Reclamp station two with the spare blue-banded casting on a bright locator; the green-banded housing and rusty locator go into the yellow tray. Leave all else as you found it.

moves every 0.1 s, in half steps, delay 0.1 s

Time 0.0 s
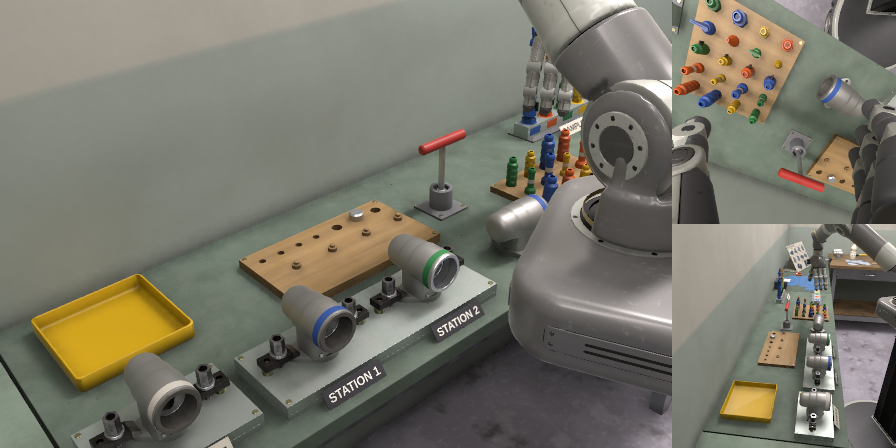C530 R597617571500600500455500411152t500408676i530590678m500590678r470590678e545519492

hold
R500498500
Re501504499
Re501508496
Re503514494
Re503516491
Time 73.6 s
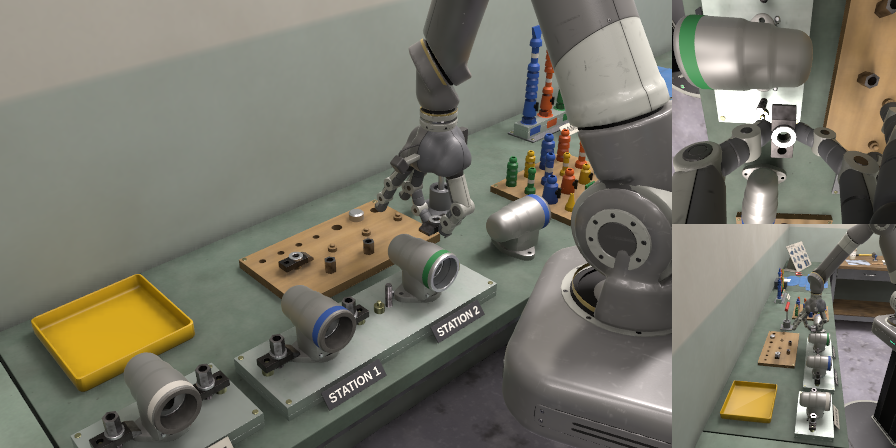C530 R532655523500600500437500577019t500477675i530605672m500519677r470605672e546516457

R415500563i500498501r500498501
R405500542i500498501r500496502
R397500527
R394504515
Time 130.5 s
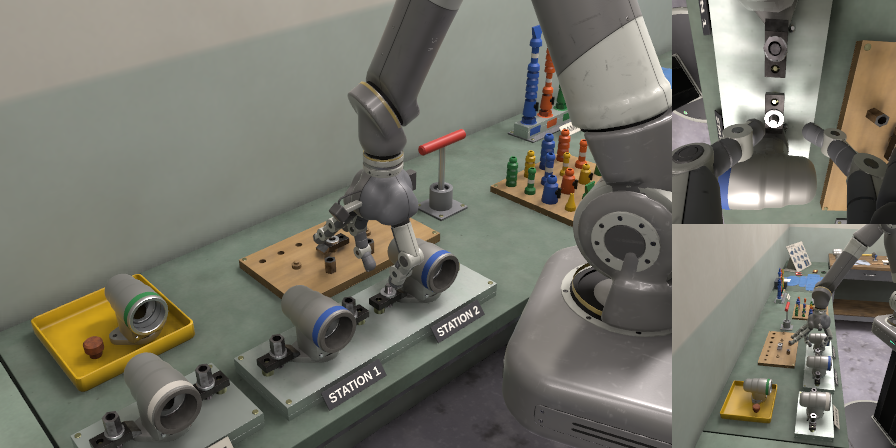C530 R506658496498600501436498577040t500467676i530623658m500530678r470624657e546513446

R435494579499500499500i500502498e448534534
R445500586i500503497e449538542
R455500590501500499500e460540548
R470500598e469540553
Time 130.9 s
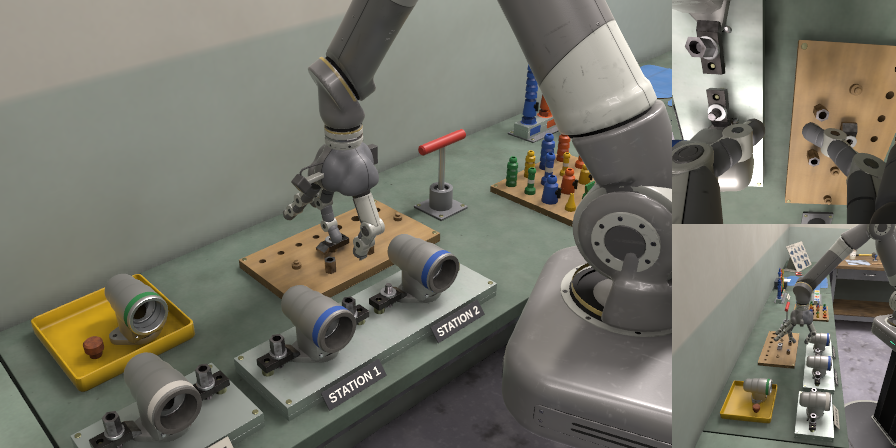C530 R495657512499600500436500577040t500467676i530623659m500530678r470624657e535521455

R480504600500500500500
R487518592
R489534578
R493540548
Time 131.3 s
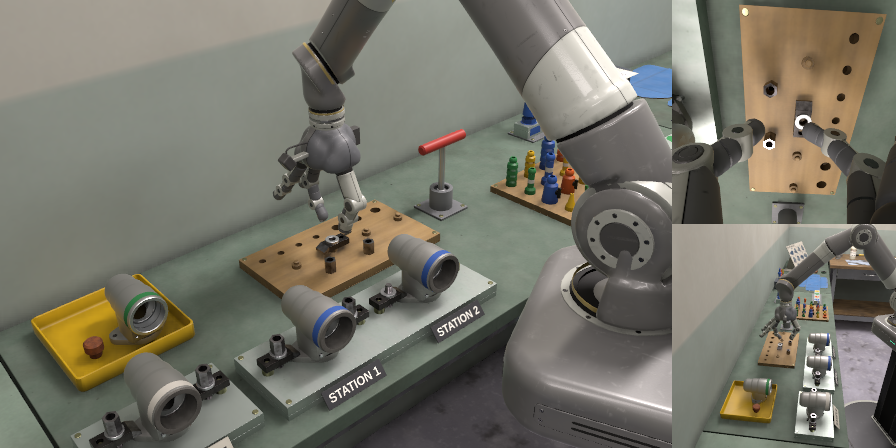C530 R491660533501600499437501577040t500467676i530622659m500530678r470624657e530531468

R498536520
R500522503
hold
hold
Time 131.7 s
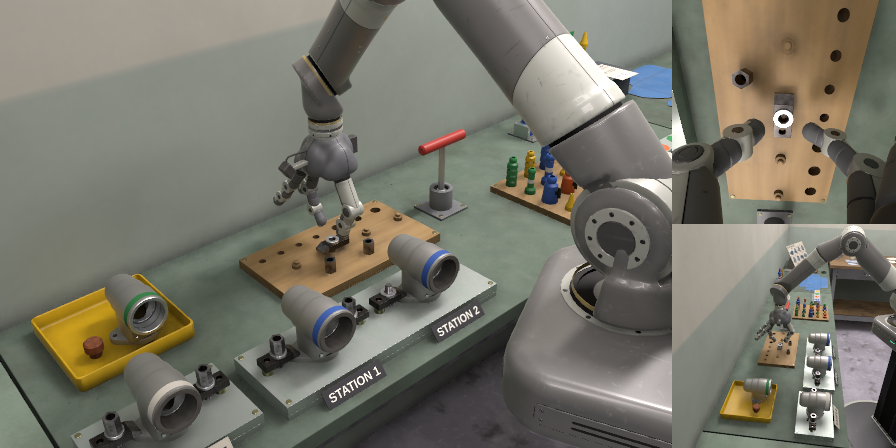C530 R490666538500600500436500577040t500467676i530622659m500530678r470624657e528535471

hold
R500520500500502500500
R500538500
R500542500500502500500
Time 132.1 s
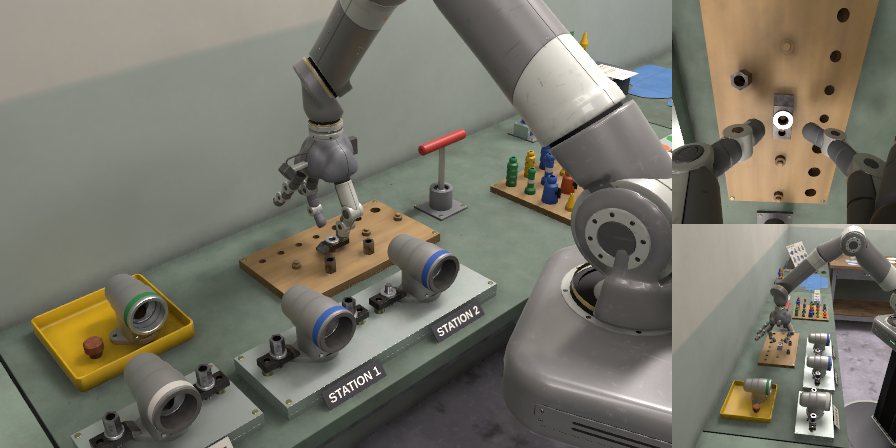C530 R490669538500600500437500578040t500467676i530622659m500530678r470624657e527537472

R500532500t500504500i500502498m500496500
R501518499m500495500
R500506500t500504500m500495500
R500502500t500504500i500503497m500495500
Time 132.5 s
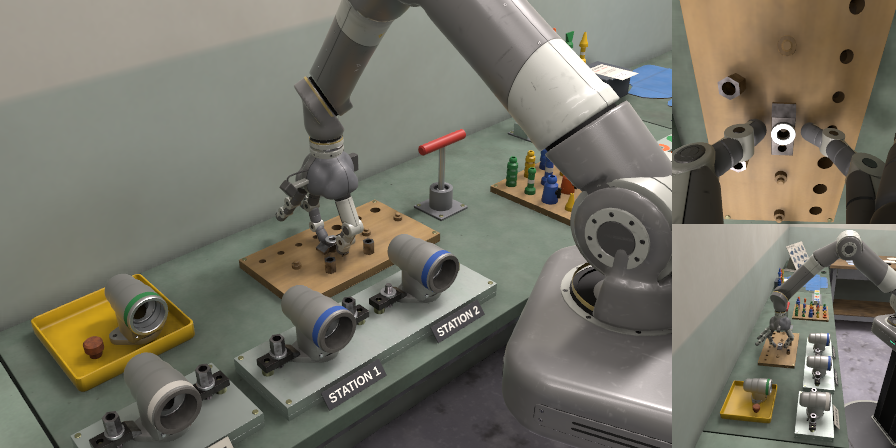C530 R490675538500600500438500578033t500470676i530621660m500526678r470624657e526539474

R500502500t500504500m500495500
R500504500t500504500m500495500
Rt500504500m500495500
Rt500504500m500495500
